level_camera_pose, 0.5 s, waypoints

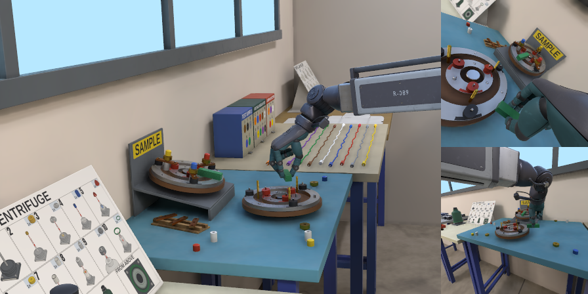R 167 447 1714, 1 100 0, -100 1 -7, 13, tips 15 32 121, 24 60 122, 7 60 122, -8 29 67, -16 31 58. Base. Camera 1369, -1 21 98, 100 4 0
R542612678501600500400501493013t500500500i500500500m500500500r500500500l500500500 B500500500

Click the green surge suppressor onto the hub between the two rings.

R534606657500600500430500428000t502517494i498493498m499491496r499500495l500500499
